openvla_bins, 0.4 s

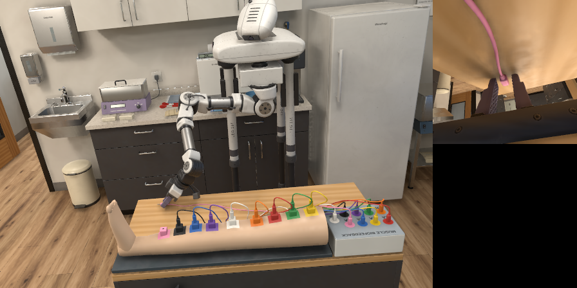R -220 251 1512, -58 70 43, -14 43 -89, 25. Base. Camera 1712, -9 -90 -42

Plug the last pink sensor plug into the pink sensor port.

128 128 128 128 128 128 0 128 128 128
